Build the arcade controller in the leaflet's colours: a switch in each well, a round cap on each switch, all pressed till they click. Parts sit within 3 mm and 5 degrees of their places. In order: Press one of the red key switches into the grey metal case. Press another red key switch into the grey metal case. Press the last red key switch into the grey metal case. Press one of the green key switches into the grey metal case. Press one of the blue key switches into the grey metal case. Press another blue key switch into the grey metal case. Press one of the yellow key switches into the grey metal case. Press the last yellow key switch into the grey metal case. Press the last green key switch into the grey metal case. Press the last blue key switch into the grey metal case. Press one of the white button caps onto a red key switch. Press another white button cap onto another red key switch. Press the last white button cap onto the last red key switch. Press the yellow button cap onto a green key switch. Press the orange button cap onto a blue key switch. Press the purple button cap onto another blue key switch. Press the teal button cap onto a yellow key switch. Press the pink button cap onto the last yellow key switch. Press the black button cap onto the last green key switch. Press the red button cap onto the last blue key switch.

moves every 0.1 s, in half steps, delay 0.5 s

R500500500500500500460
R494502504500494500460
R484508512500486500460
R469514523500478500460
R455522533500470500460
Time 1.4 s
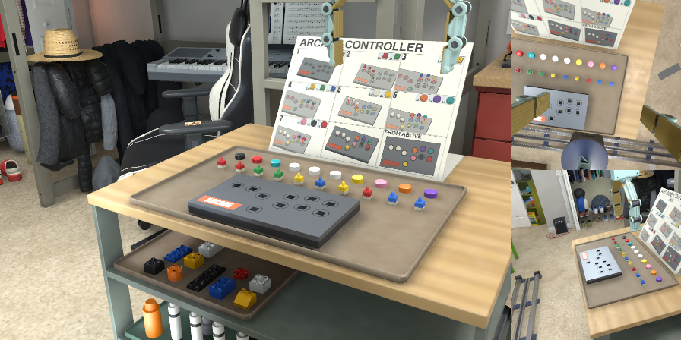C521 R554538464500600500584500445176e503381386

R443528543500466500460
R433534551500464500460
R427536554500464500460
R427536554502464500460
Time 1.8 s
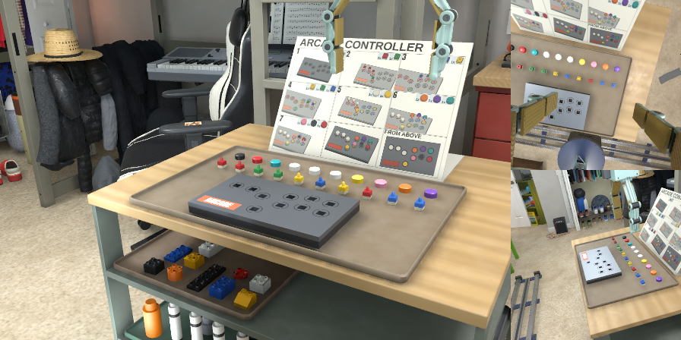C521 R552539466500600500587500452146e503381387

R429536553502464500460
R429538553502466502460
R429540555502466502460
R431542553502464500460
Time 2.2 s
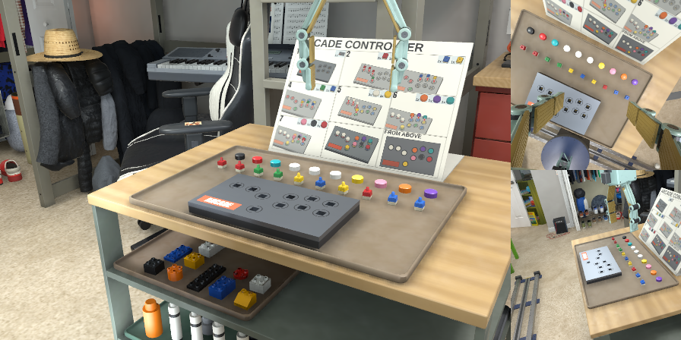C521 R539546476500600499597500476126e497385395

R431542553504464500466
R429544551504464502500
R431546551502464502500
R433550551502466502500
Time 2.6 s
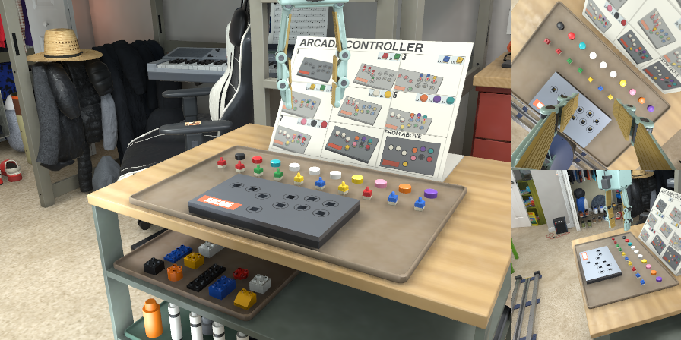C521 R523554488500600499600500503069e489392405

R435550551504466502500
R437554547504464502500
R443558541504464500500
R455556533504464500500
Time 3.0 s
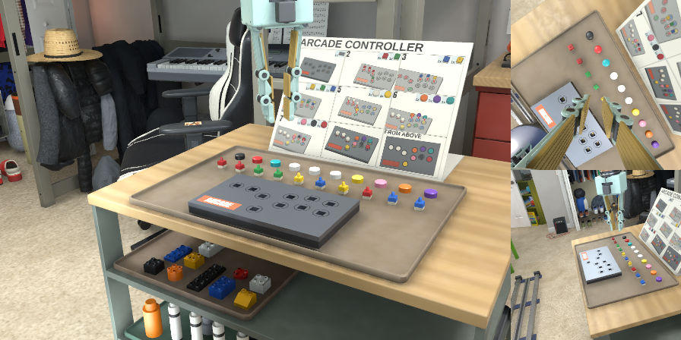C521 R508563500500600499595500531027e481400415

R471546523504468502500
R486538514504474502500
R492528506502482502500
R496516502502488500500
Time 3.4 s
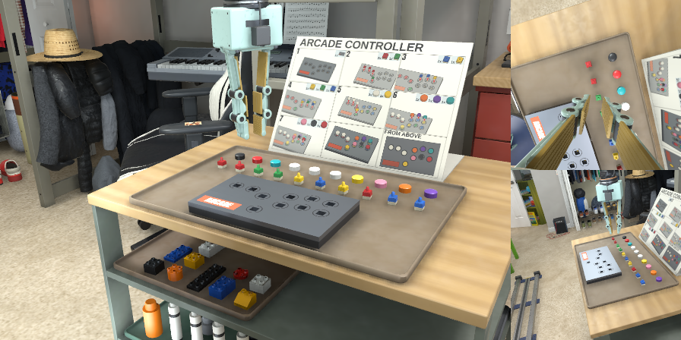C521 R494575511500600498583501556027e474411425

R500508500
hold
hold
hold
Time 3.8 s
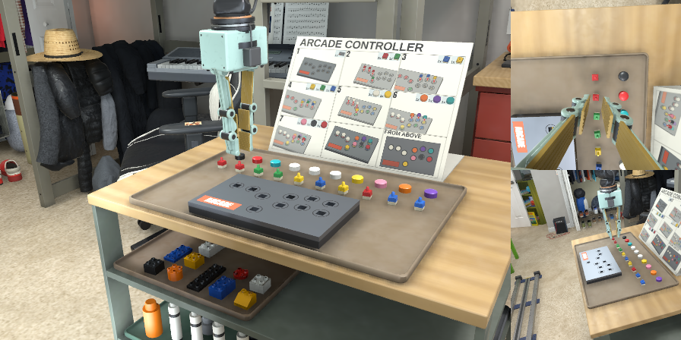C521 R488585515500600499568501573027e470420431

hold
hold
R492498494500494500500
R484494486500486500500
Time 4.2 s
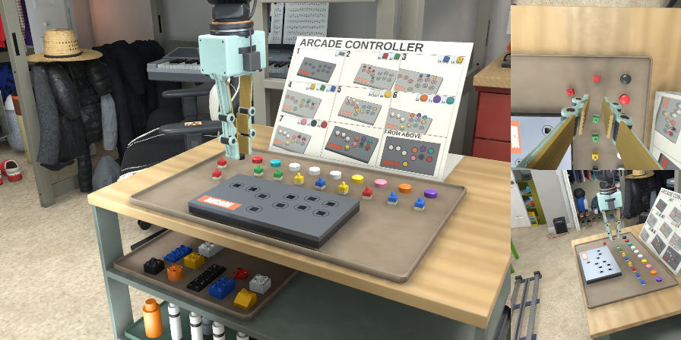C521 R488586516500600500565500576027e470421431

R471494473500480500500
R459496463500474500500
R455498461500472500500
R457500461500474500500
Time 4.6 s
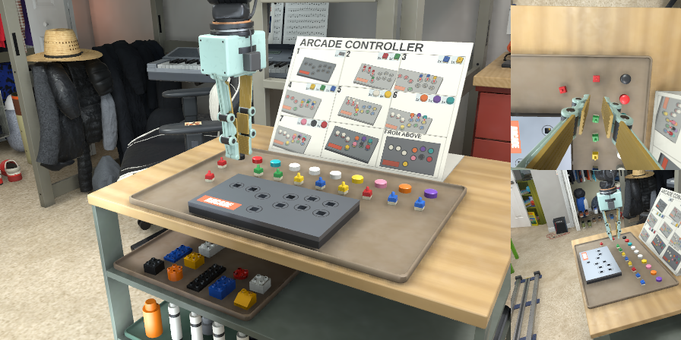C521 R487586515500600500565500576027e470421431

R465502469498478502500
R474502477498482502500
R486504488498488502500
R492506494498494502500
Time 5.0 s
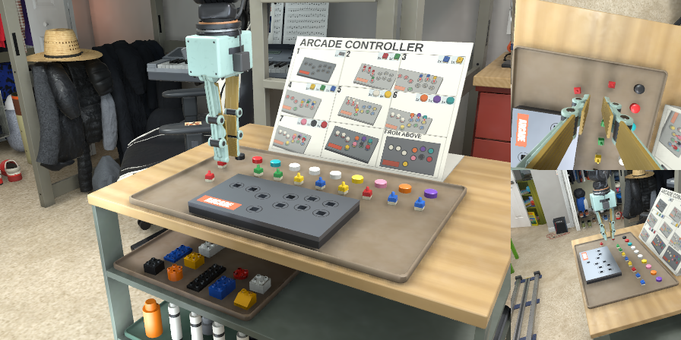C521 R480585509501600501551499586027e466416429

hold
R500500500498500500500
hold
hold
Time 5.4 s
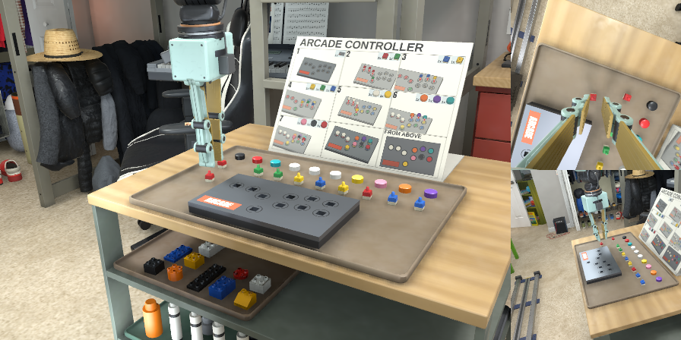C521 R473586503500600501537499593027e462411427

R498510498
R496518498
R498524500
R498524500500498500500
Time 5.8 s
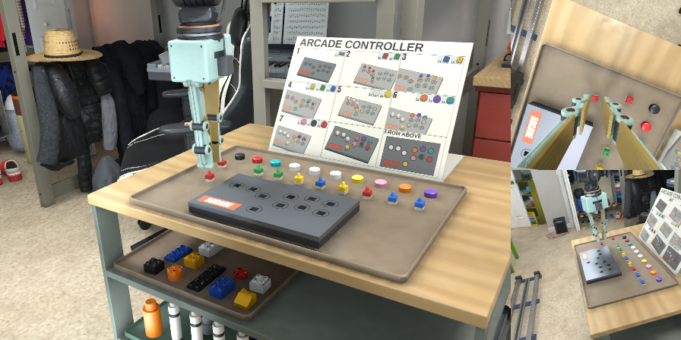C521 R473586503500600500535500594027e461411427

R500520500
R500516500
R500510498
hold
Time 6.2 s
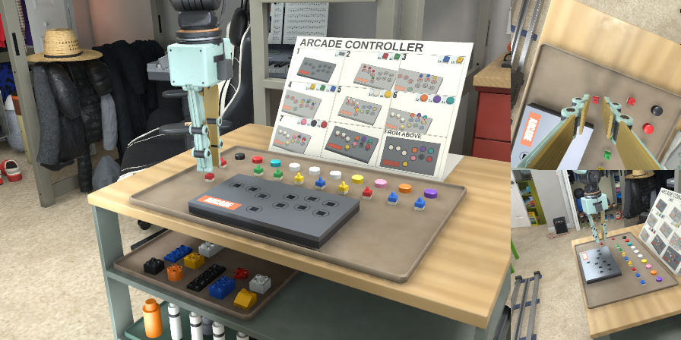C521 R472589502500600500535500594027e461413428

R500502500
hold
R500500500500500500473
hold
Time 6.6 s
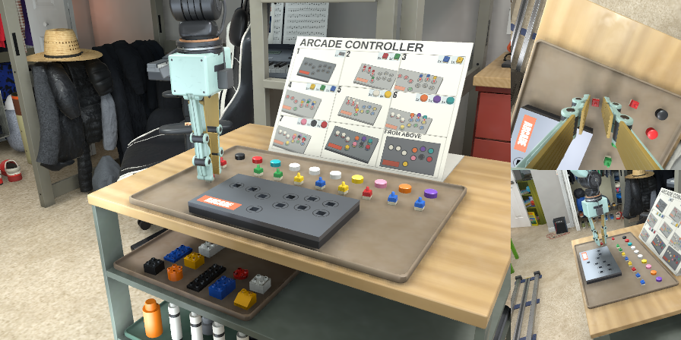C521 R472593502500600500534500594027e461416430

hold
hold
hold
hold
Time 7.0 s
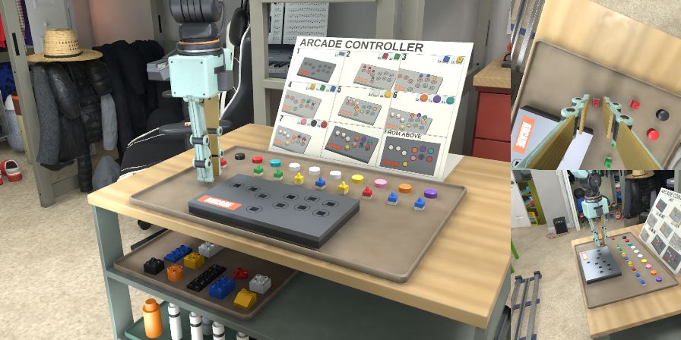C521 R472594502500600500534500594027e461416430

hold
hold
R500488500
R502472498500502500500
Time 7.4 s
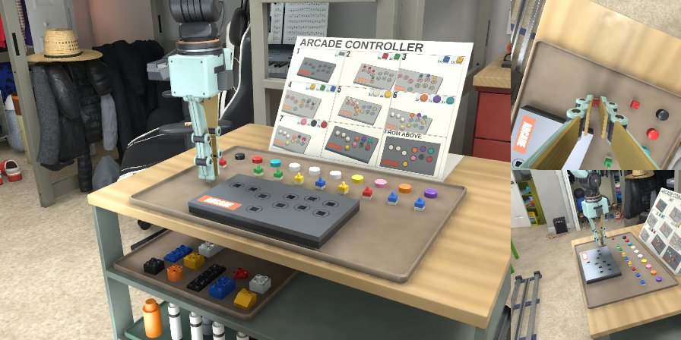C521 R472593502500600500534500594014e461416430

R508452488500508500500
R519440476500514500500
R535448453498516502500
R551468435498516502500
R553488433496516502500
R545498441496514500500
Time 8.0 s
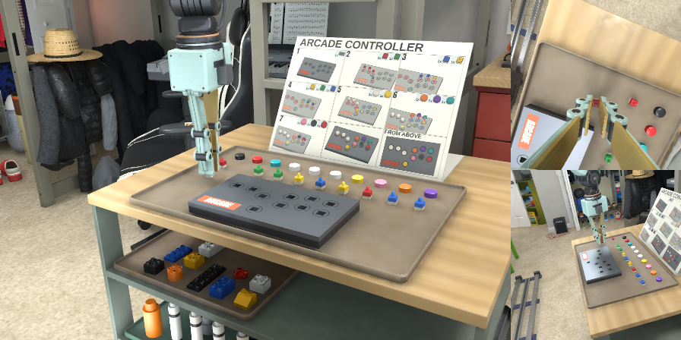C521 R472589502500600500536500593014e461414429

R535510457496512498500
R525516469496512498500
R512514482
R504512494498504500500
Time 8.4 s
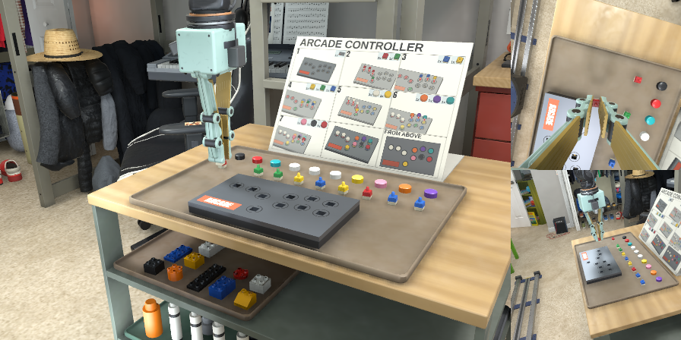C521 R481580491500600502547499588014e466402420

hold
hold
hold
R500508500
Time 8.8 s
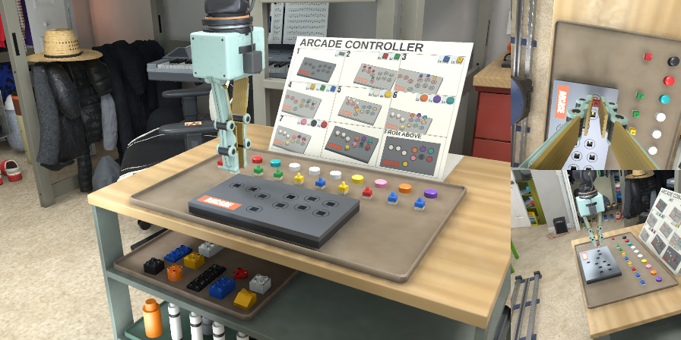C521 R487582482500600500555500584014e472399417

R498518500
R498522500
R500518500
R500516500
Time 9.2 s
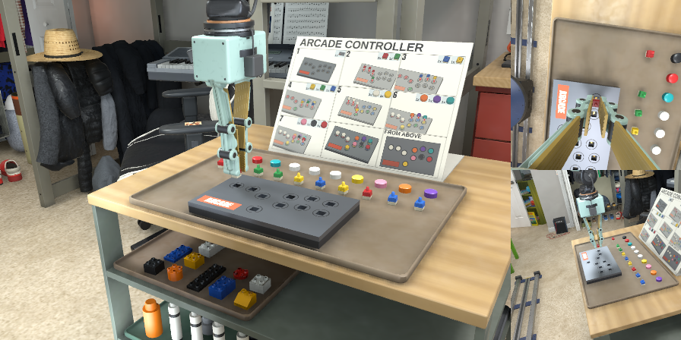C521 R487583482500600500556501583014e472400418

R500516500
R500514500
R500514500500500500500
R500514500
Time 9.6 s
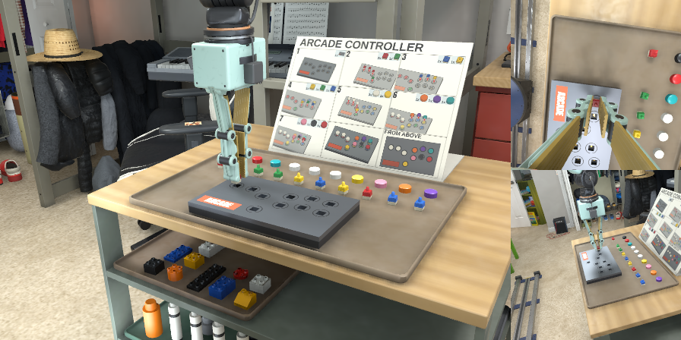C521 R487586481500600499556501583014e472402419

R500518500
hold
hold
R500508500
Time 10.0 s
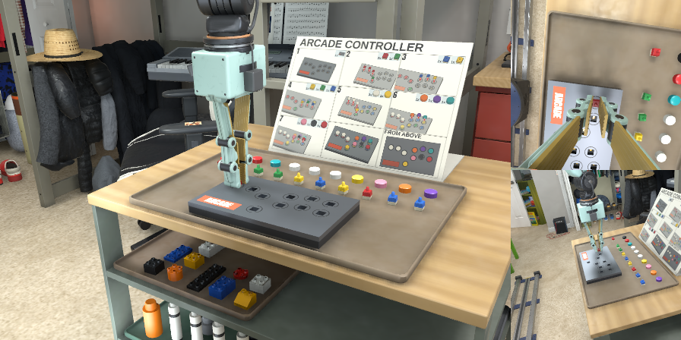C521 R487589481500600500556500583014e473404420

R500502500500500500510
R500500500498500500508
hold
hold
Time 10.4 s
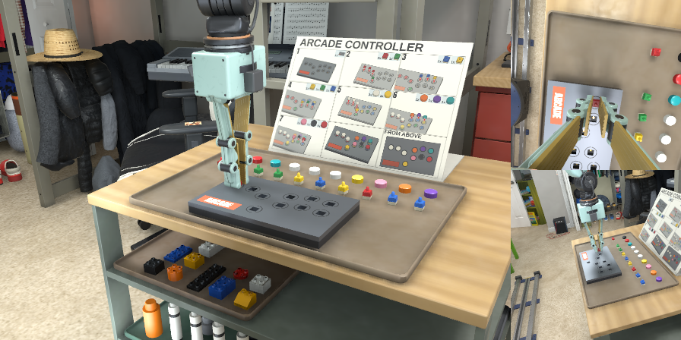C521 R487589482500600500556500583014e473405421

R498496500
R500484500
R498472504
R493466526
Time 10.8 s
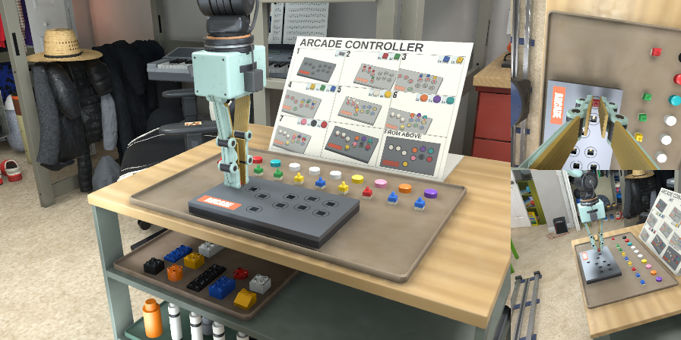C521 R487589482500600500556500583019e473405421

R487468552500500500505
R478480578
R474492595
R474502605
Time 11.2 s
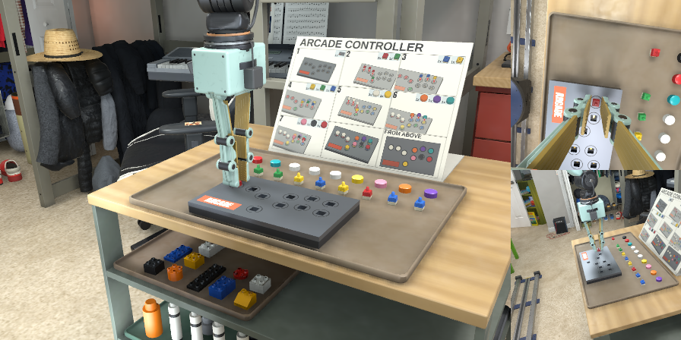C521 R487587482500600500556500583022e472404420

R474502603
R476504592
R478512578
R485518556
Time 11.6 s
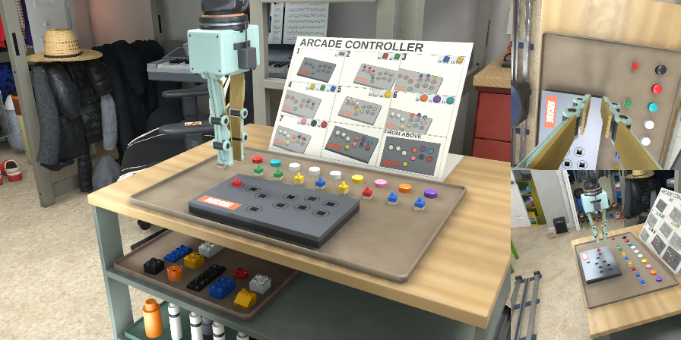C521 R484581495500600499556501583027e469404421

R491524536
R498522518
R500514506
R500506500504498500500
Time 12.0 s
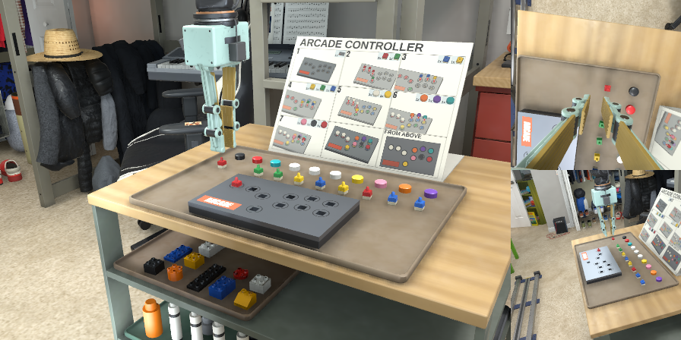C521 R479582516500600498556502583027e465417430

hold
hold
hold
R502508500
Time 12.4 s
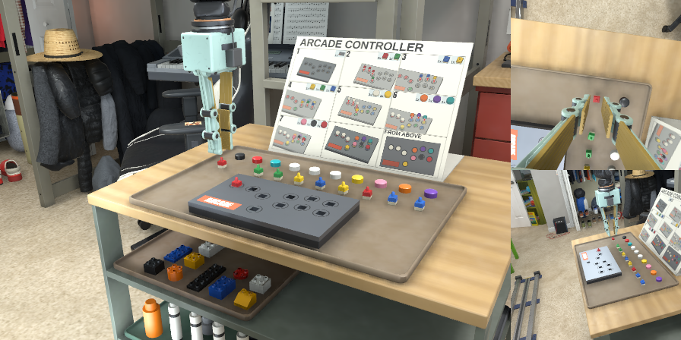C521 R477586523500600498556501583027e463425435

R502518502
R500526502
R500526500
R500520500
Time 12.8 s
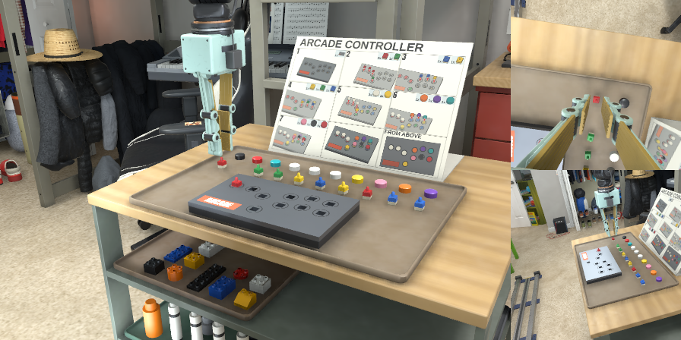C521 R477586522500600500555500584027e463424434

R500514500
R500508500
R500506500
hold
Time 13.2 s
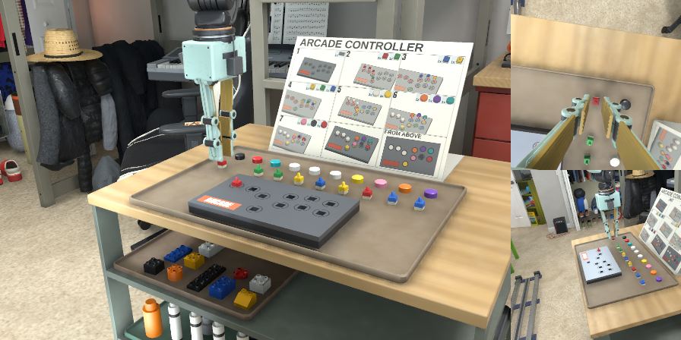C521 R477590523500600500555500584027e464427435

R500500500500500500473
hold
R500500500
hold
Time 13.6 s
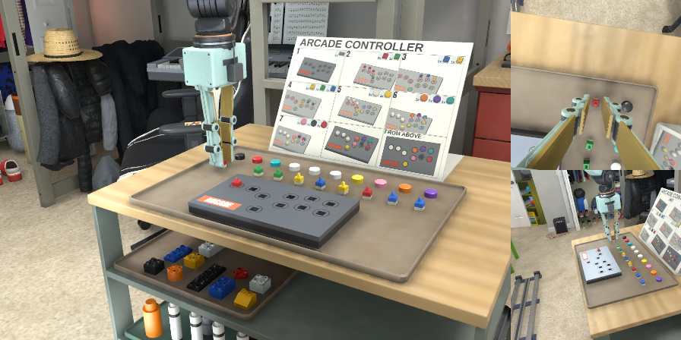C521 R477593523500600500555500584027e464429436

hold
hold
hold
hold
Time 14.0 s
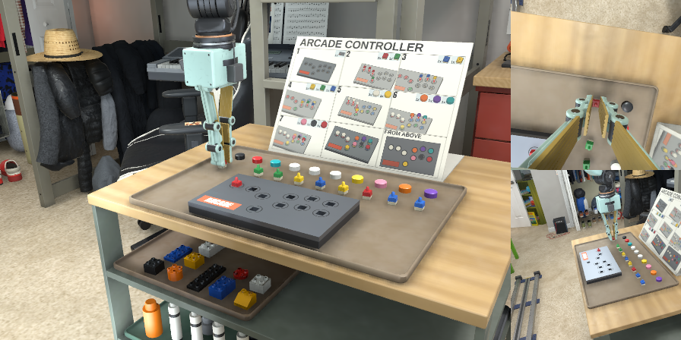C521 R477593523500600500555500584014e464429437

R500488498
R502472496
R506450486
R513440472
R523448444
R534466421
R538486407
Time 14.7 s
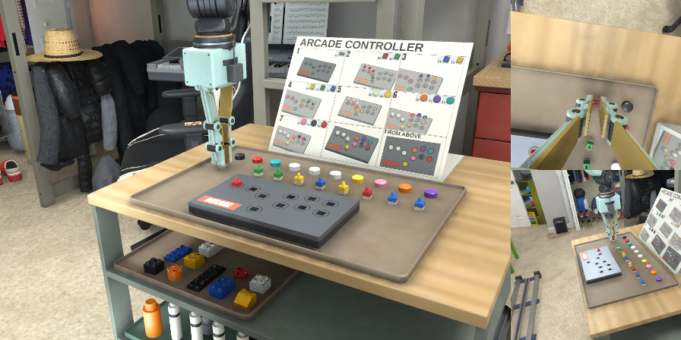C521 R477593523500600500555500584014e464429436

R538494405
R540500405496502500500
R538500405
R534502415
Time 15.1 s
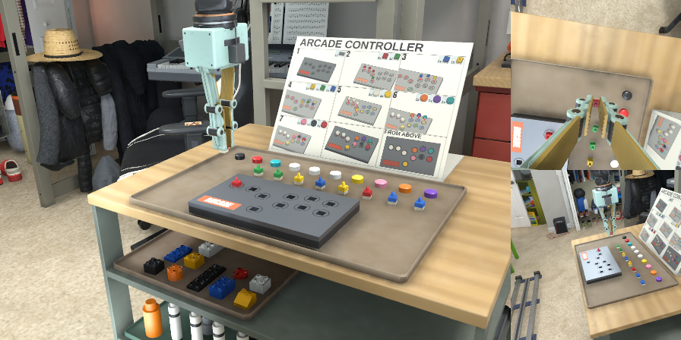C521 R480581516500600501555499583014e465416430

R530506429
R523510446
R515514464
R506514482
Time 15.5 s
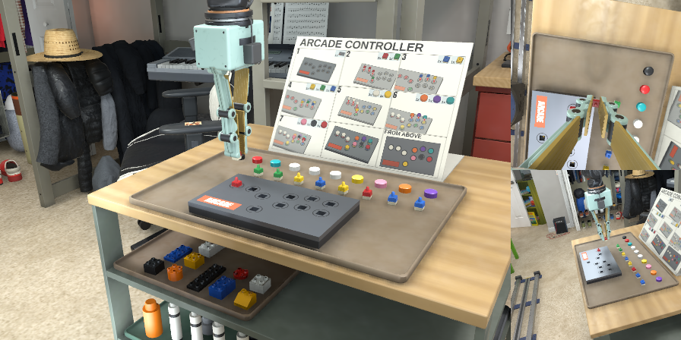C521 R488580495500600502556498583014e471404420

R502510494
hold
R500502500
hold
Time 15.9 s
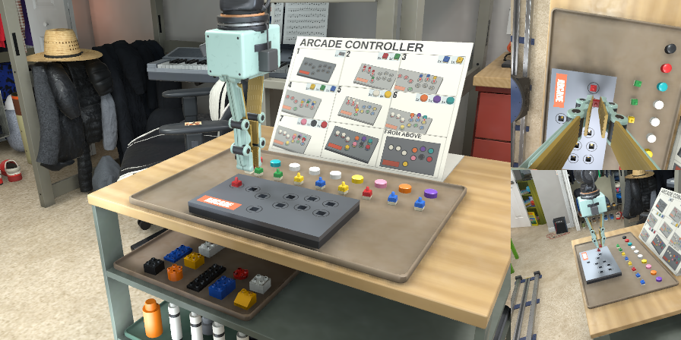C521 R494581479500600502556499583014e477398415

hold
R500508500
R500518500
R500522500
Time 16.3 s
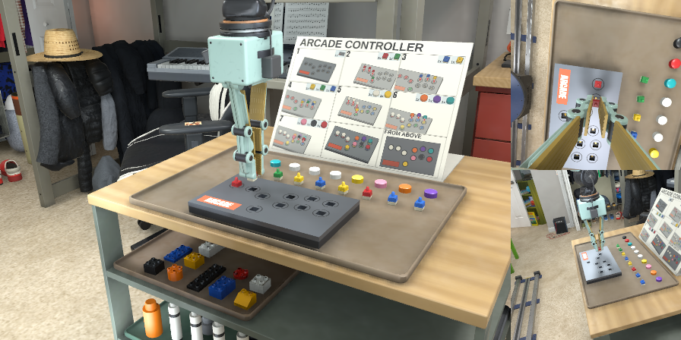C521 R495583476500600500556500583014e477399415

R500518500
R500516502
R500516500
R500514500
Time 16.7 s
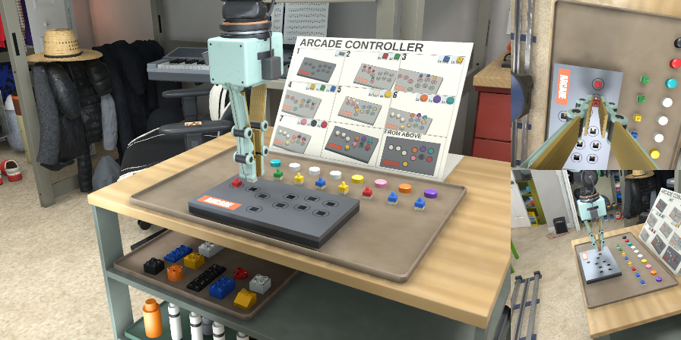C521 R495584476500600500556500583014e477399415

R500514500
R500514502
R500518500
R500518500
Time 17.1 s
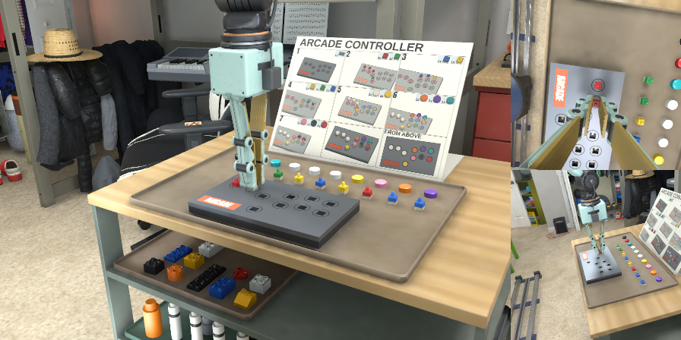C521 R495588476500600500556500583014e478402418

hold
hold
R500510500
R500502500500500500510
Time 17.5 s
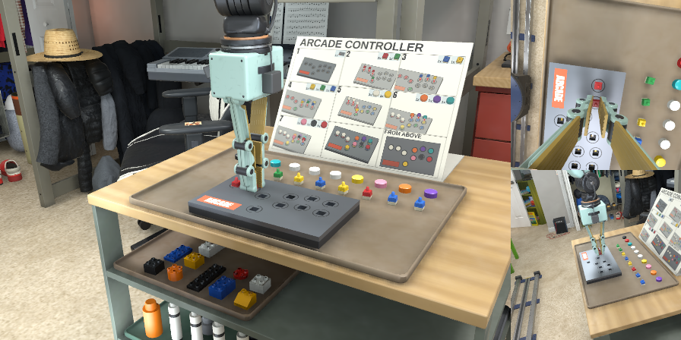C521 R495589476500600500556500583014e478404418

R500500500500500500508
hold
hold
R500498500
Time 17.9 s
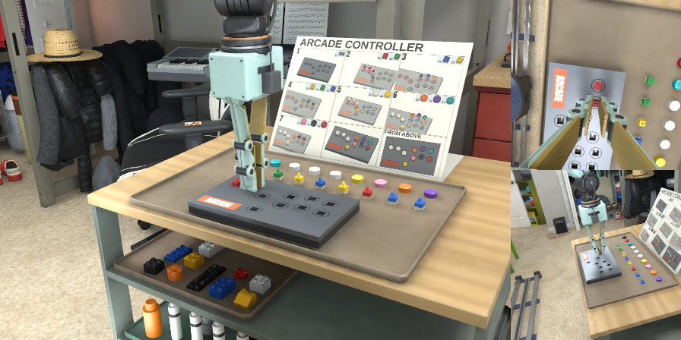C521 R495589476500600500556500583014e478404419

R500486500
R504474500
R526466499
R556466499500500500505
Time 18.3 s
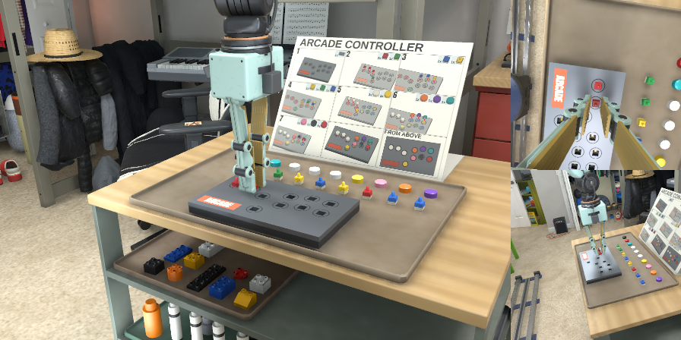C521 R495589476500600500556500583022e478403418

R584476498498496500500
R600492498498494500500
R608502498500494500500
R610500496500494500500
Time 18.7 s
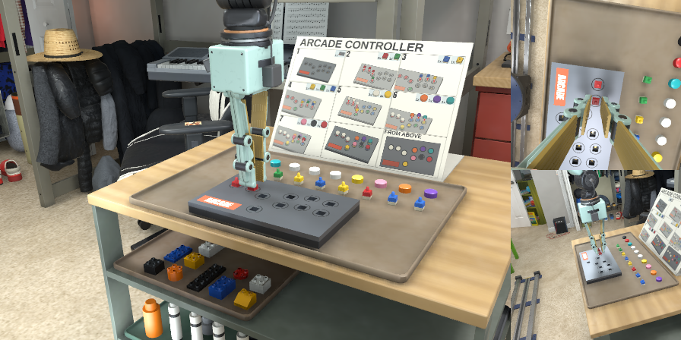C521 R496586476500600500556500583022e478401417

R610498496500494498500
R606502498500494498500
R596506498502494498500
R580510498502494496500
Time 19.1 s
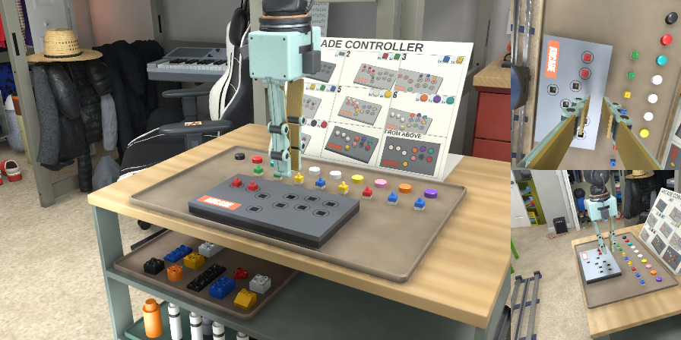C521 R515582476500600500553500585027e488400413

R556516497500494496500
R534522499500494496500
R516522500
R504512500
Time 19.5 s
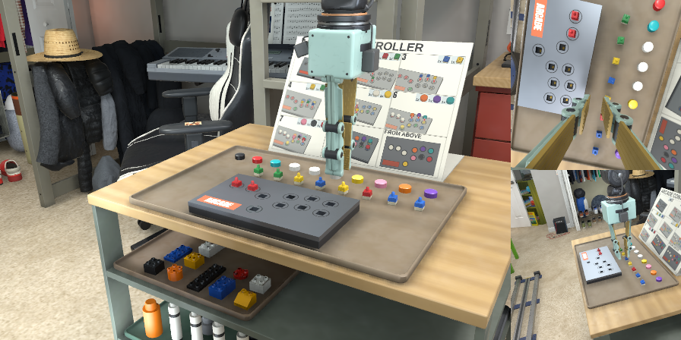C521 R539582475498600499549501587027e503405409

R500506500
hold
hold
hold
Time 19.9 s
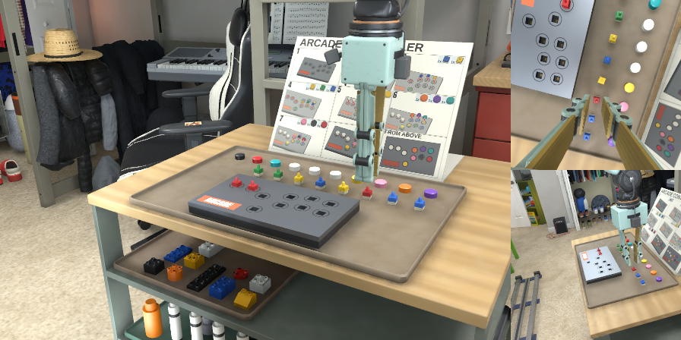C521 R550585474499600499545501589027e511410409

R500508502
R500516502
R500524500
R500524500
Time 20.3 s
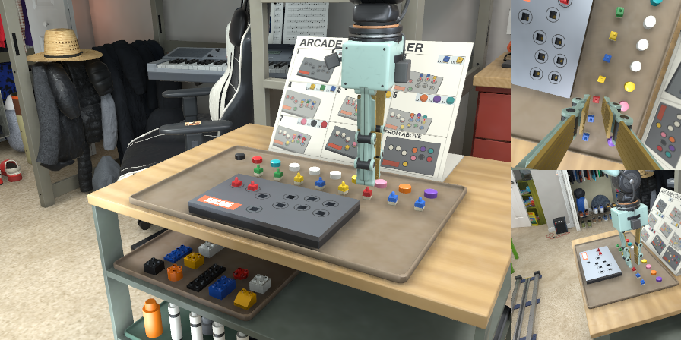C521 R550586474500600500545500589027e512411409

R500520500
R500516500
R500510500
hold
hold
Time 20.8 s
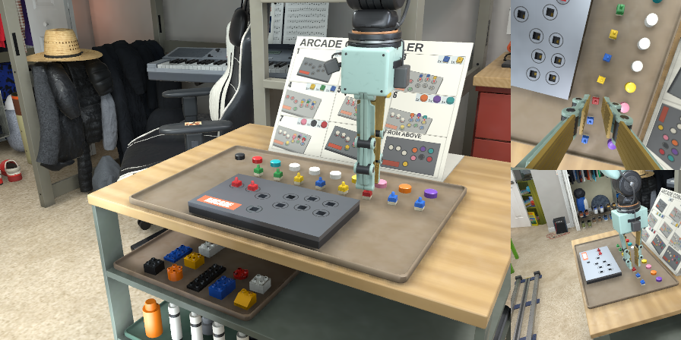C521 R550590474500600500545500589027e512413410

R500500500500498500473
hold
hold
hold
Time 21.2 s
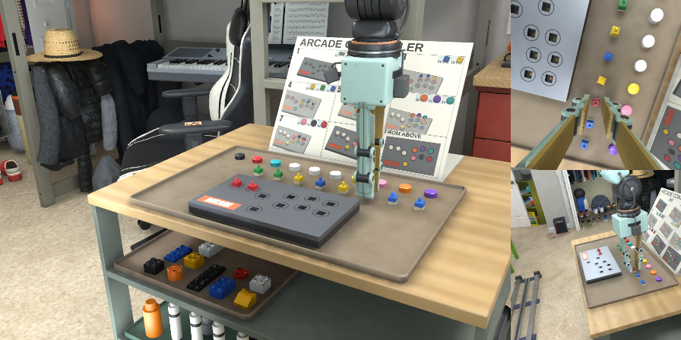C521 R550593474500600500545500589027e513416412

hold
hold
hold
hold
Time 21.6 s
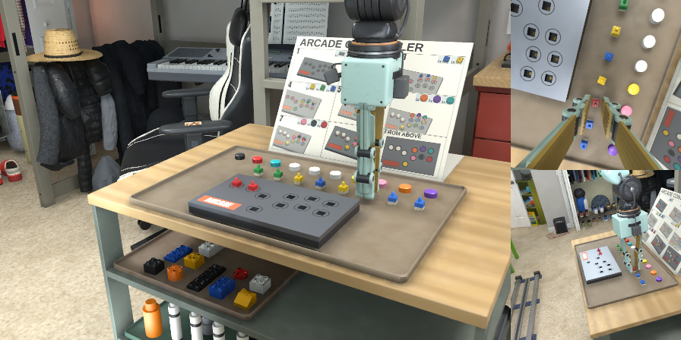C521 R550593474500600500544500590019e513416412

R500486500
R498470500500502500500
R486450498500504500500
R468442495500504500500
R436450491498504500500
R412468488498506502500
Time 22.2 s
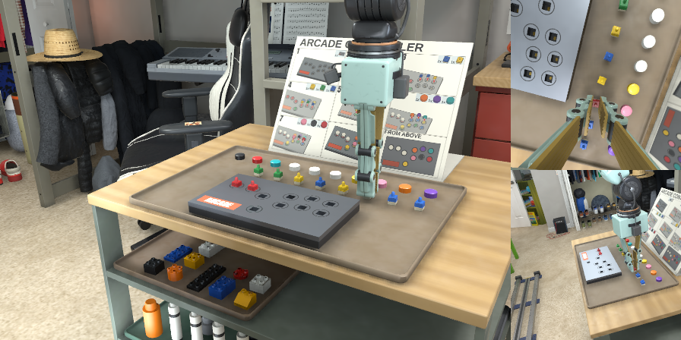C521 R550593474500600500544500590014e513416412

R398488486498506502500
R394496486498504502500
R394500486498504502500
R398500486498506504500
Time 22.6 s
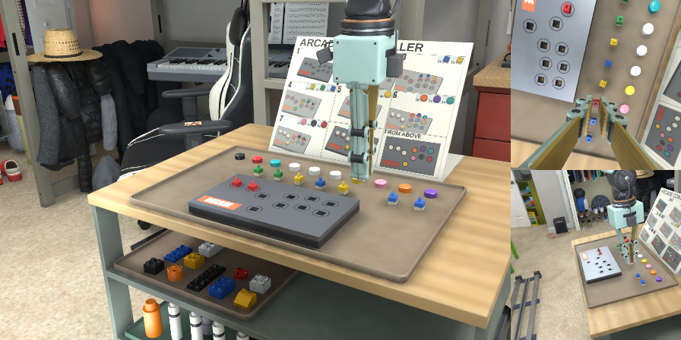C521 R545582473501600501547499588014e509408408

R410502488498506504500
R424504488498506504500
R442510491
R462514495498504504500
